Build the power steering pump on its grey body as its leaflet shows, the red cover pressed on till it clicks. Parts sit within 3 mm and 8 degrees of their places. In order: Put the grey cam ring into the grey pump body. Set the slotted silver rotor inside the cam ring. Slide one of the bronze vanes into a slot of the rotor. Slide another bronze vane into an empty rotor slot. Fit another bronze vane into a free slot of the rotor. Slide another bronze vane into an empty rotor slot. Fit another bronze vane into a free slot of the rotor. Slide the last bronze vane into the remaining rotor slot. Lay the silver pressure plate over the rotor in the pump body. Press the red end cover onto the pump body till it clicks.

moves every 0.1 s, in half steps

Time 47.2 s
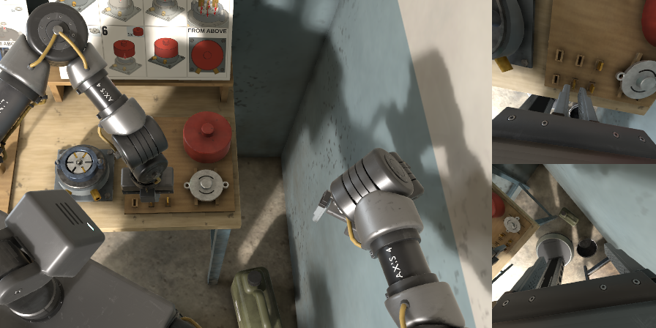C565 R566720321500600500590500456110e568645257 L471793361500600501600500507016e434689395

L499504502
L499510502
L499518502498500499500
L499522502
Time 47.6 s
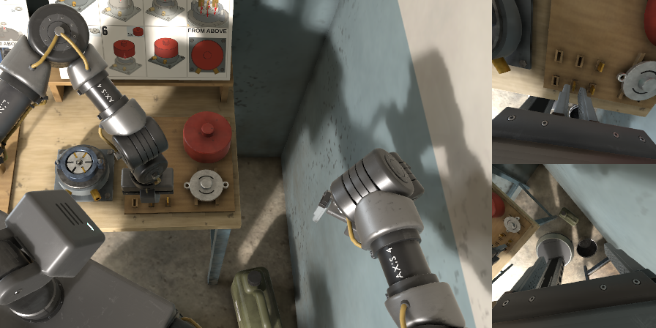C565 R567720321500600500590500456110e568645257 L471795362500600500600500507016e434691395

L499518502
L500512500
hold
hold
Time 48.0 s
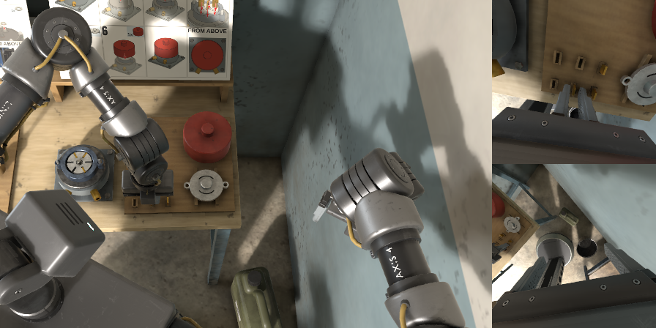C565 R567720321500600500590500456110e568645257 L471798362500600500600500507016e434693396

L500500500501500498483
hold
hold
hold
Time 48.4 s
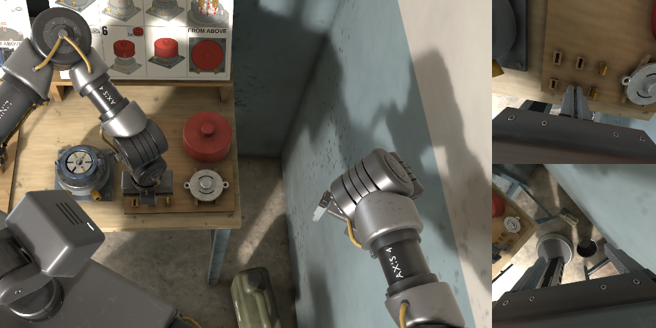C565 R567720321500600500590500456110e568645257 L471798362501600500600499507003e434693396

L500498500
L500492500
L498484499
L493472501500502500500
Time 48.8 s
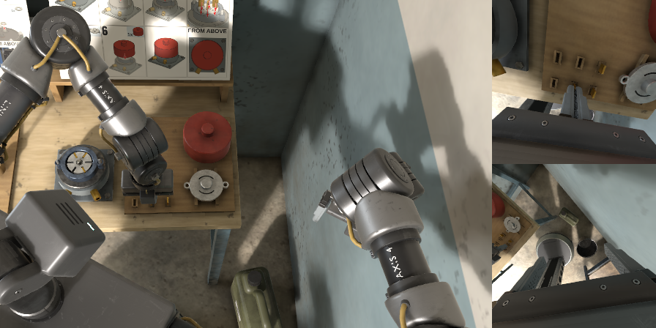C565 R567720321500600500590500456110e568645257 L471797362501600500600499507002e433692396

L486460504500504500500
L468454510500510500500
L445452514499518502500e442452510
L423454520499526502500e424452514
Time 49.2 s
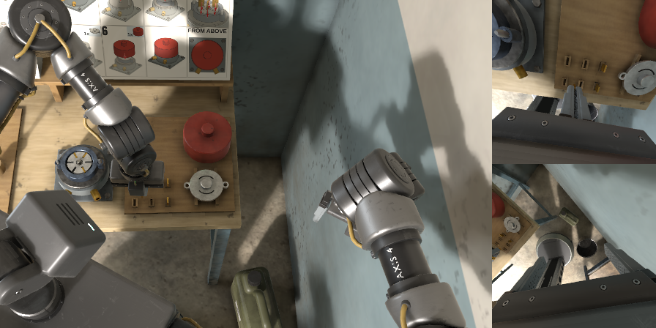C565 R567720321500600500590500456110e568645257 L466789363501600500600499501002e425684397

L405458524499530502500e403458521
L399462528500532500500e389466520
L402466527500532500500e388472515
L423476520500524500500e412482508
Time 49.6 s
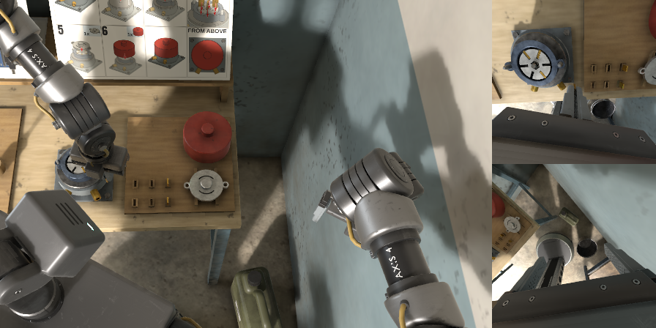C565 R566720321500600500590500456110e568645257 L444779369501600500597499476002e403676401

L450488514499516502500e441492505
L463494510499512502500e458496502
L467496507499512502500e466486496
L464496508500514500500e488430462
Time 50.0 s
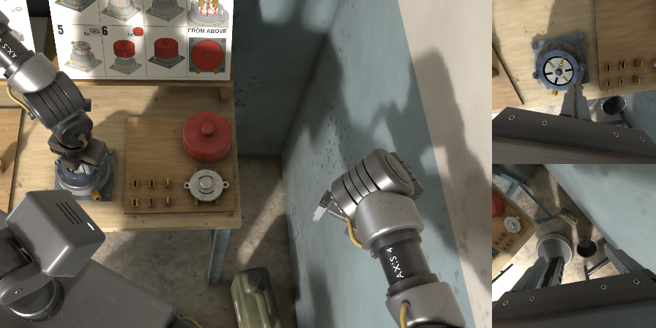C565 R567720321500600500590500456110e568645257 L434777371500600499594499466002e392674401

L464500508500514500500e531382426
L475500509e549394422
L489498508e531446455
L497500505500500500500e508484484
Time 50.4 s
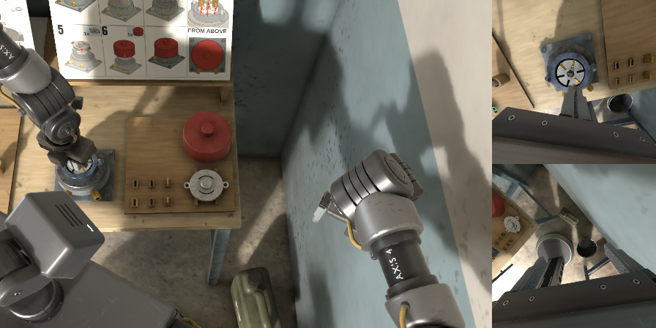C565 R567720320500600500590500456110e568645257 L429777373500600499592500460002e398655388

hold
hold
hold
hold
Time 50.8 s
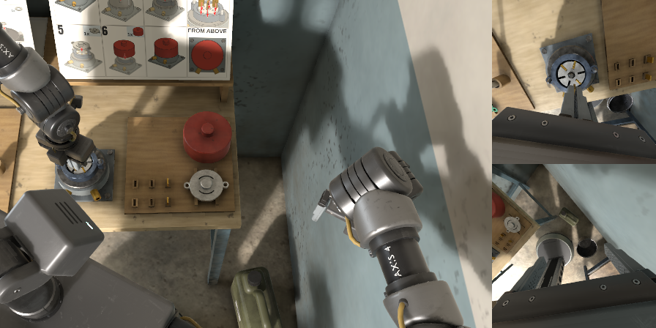C565 R566720321500600500590500456110e568645257 L429777373501600499592499460002e398655388

hold
L500500500
hold
hold
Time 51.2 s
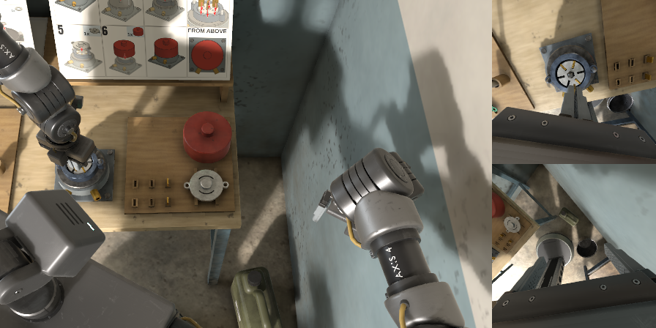C565 R566720321500600500590500456110e568645257 L429777373500600499592499460002e398655388

hold
hold
hold
L497500501
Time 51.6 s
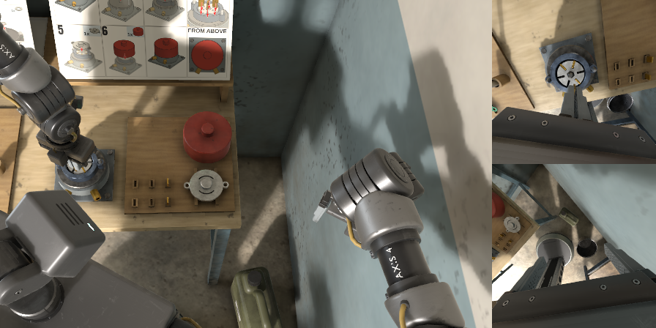C565 R567720321500600500590500456110e568645257 L429777373500600499592499460002e398655388

L495500502
hold
hold
hold
L500498500
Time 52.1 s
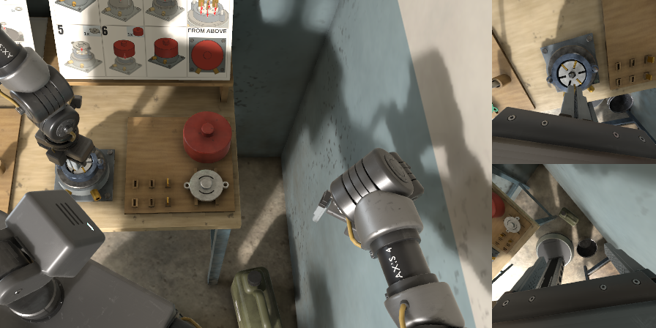C565 R567720321500600500590500456110e568645257 L428777373500600499592499460002e398655388

L500496500
L500496500
hold
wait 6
L496500500499498502500
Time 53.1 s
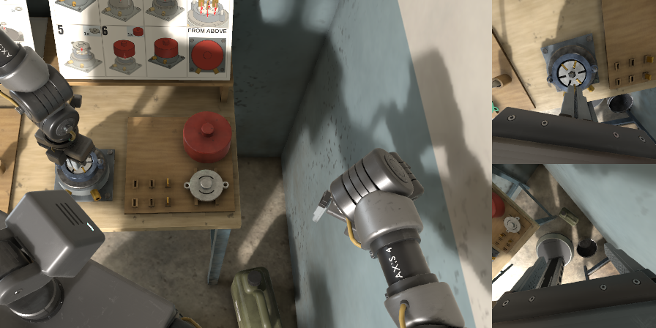C565 R566720321500600500590500456110e568645257 L428777373500600499592499460002e397654388

L491500500498496504500
L487502500498496504500
L487502500496496503500e485508510
L491506500e489512512
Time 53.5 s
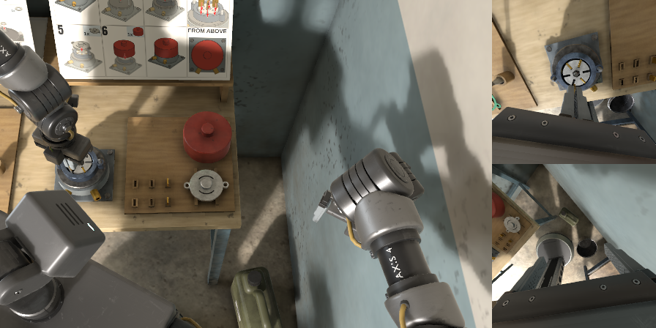C565 R567720321500600500590500456110e568645257 L426777373498600498593501462002e396655389

L497510501500498500500e499512511
L501512503503500499500
L504510502
L502510501501500498500
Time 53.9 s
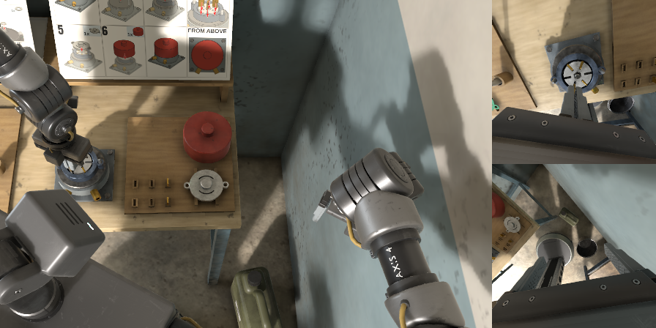C565 R567720321500600500590500456110e568645257 L426779374498600498593501463002e396657390

L499508502
L499506502501500498500
L500506500
L500506500
